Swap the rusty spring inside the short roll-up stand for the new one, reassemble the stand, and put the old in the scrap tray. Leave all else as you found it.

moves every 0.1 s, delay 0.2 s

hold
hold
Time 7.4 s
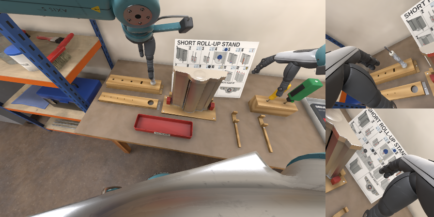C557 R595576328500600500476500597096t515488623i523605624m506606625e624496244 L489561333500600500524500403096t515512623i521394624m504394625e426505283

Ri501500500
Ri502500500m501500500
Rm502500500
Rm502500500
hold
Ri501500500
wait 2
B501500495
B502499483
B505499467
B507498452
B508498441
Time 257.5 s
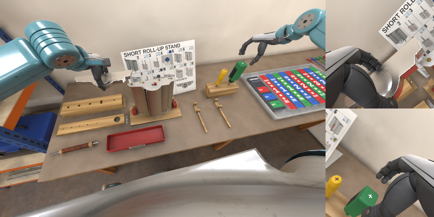C557 R606589384490600502476496597066t515506624i524587625m506587625e622544288 L446583337499600501521501402066t515494624i524412625m506412625e390550270

L549501505500500499500e538500525
L547501505t502482499
L545501505
L541503504
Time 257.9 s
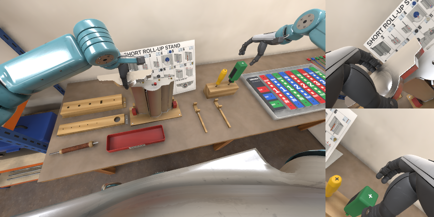C557 R606589384490600502476496597066t515506624i524587625m506587625e622544288 L467583339500600500521500402066t515494624i524412625m506412625e406550282

L537504503
L529505503
L522505503
L515504502
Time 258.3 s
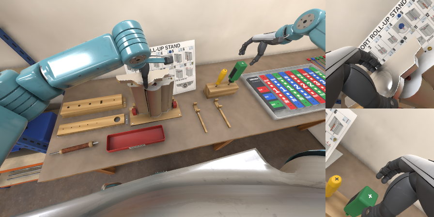C557 R606589384490600502476496597066t515506624i524587625m506587625e622544288 L484584341500600500521500402066t516494624i524412625m506412625e421550288

L510503501
L505503500
hold
L500500500
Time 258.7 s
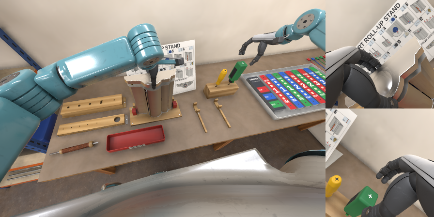C557 R606589384490600502476496597066t515506624i524587625m506587625e622544288 L490586342500600500521500402066t516494624i524412625m506412625e428551290

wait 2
L500502500
L500504500501501499500
L500506499
L500505499500500500500
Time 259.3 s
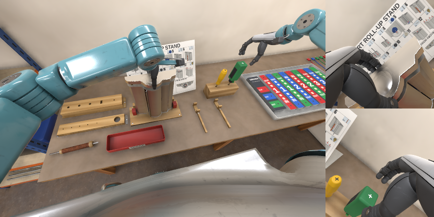C557 R606589384490600502476496597066t515506624i524587625m506587625e622544288 L491587342500600501521501402066t516494624i524412625m506412625e428551290

L500504500e500498500
L500503501
L499503500
L500504500
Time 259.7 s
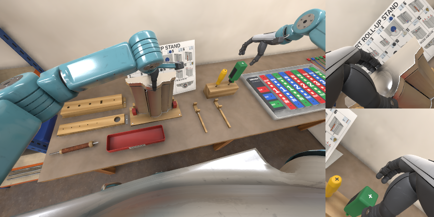C557 R606589384490600502476496597066t515506624i524587625m506587625e622544288 L491589341500600501520501402066t516494624i524412625m506412625e428552289

L500503500
L501503500
L500503500t500482499m500508500
L500502500
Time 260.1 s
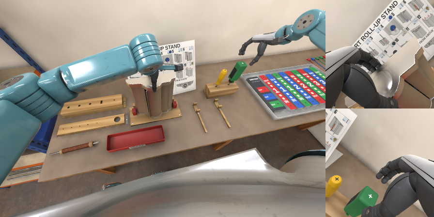C557 R606590384490600502476496597066t515506624i524587625m506587625e622544288 L491591342500600501520501402066t516494624i524412625m506412625e428553289

hold
hold
L500500500t501477498i500513500m500511499
L500501500t502459492i499522498m500520496
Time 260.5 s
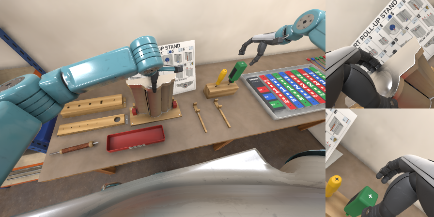C557 R606590384490600502476496597066t515506624i524587625m506587625e622544288 L491592342500600501520501402066t516494624i524412625m506412625e427553289

L500503500t505443481i498531495m499528492
L500506500t505443481
L500509500t505442480i497532494m499529492
L500512500
L500514500
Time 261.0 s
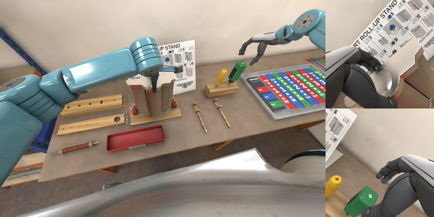C557 R606589384490600502476495597066t515506624i524587625m506587625e622544289 L491592342501600502520501402064t515492624i524413625m506413625e428554289

L499515500
L499515500
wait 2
L499511499
L499507499
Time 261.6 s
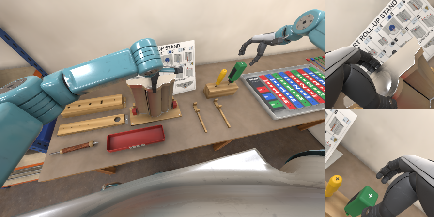C557 R606590384490600502476495597066t515506624i524587625m506587625e622544289 L491593342501600502520502402064t514493624i523414625m505414625e428554290

L499504499
L499501499
L499499499
L500497499
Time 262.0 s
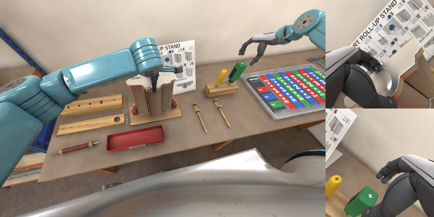C557 R606590384490600502476496597066t515506624i524587625m506587625e622544288 L491592342501600501520501402064t514493624i523414625m505414625e427554289

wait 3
Lt502468495i499516499m500515498
Lt500501500i500501500m500501500
Li500499500m500499500
Lt500502500i500499500m500499500
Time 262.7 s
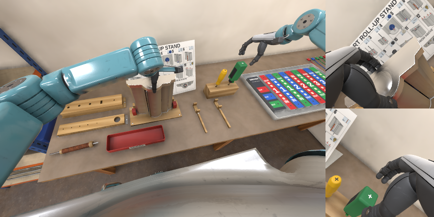C557 R606590384490600502476496597066t515506624i524587625m506587625e622544288 L491592341500600501520501402065t515493624i523413625m506413625e428554289

Lt500501500i500499500m500499500
Lt500502500i500498500m500498500
L500500500t500507499i500492500m500492500
Lt501510500i500486500m500486500
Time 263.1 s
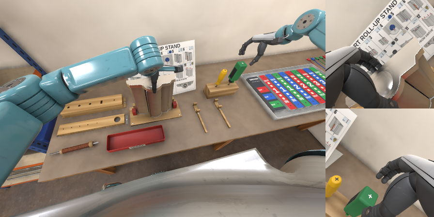C557 R606590384490600502476496597066t515506624i524587625m506587625e622544288 L491591342500600501520501402071t514496624i523410625m506410625e428554289

Li500491501
Lt500504500i500497500m501495500
L500497500t500499500i500503500m501501500
L500490500t500499500i500503500m501504500
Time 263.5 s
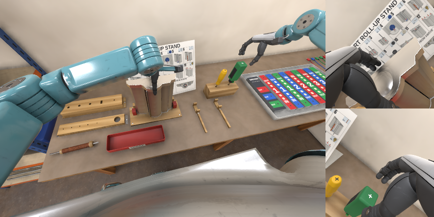C557 R606590384490600502476496597066t515506624i524587625m506587625e622544288 L491591342500600501520501402094t515506624i524398625m506397625e428554289

L497483499t500499500i500502500m500504500
L493478497
L484481493t500494500i500505500m500504500e485489499
L474490489t500489500i500510500m500509500e474494494
